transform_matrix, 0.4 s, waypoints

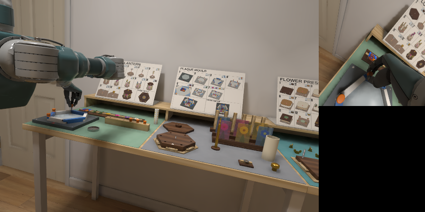R 479 214 71, 5 2 -100, 98 18 5, 7, tips 15 35 124, 24 55 126, 7 57 125, -10 43 56, -22 42 51. Base. Camera -257 -688 334, 89 41 -20, 44 -89 10
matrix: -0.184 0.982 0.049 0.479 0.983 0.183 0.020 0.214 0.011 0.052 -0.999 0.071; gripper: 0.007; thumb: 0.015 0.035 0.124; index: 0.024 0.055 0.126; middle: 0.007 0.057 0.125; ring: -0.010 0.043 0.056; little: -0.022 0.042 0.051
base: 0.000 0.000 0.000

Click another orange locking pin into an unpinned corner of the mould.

matrix: -0.183 0.982 0.048 0.478 0.983 0.182 0.019 0.213 0.010 0.051 -0.999 0.058; gripper: 0.000; thumb: 0.020 0.062 0.113; index: 0.021 0.040 0.119; middle: 0.005 0.044 0.118; little: -0.021 0.042 0.050
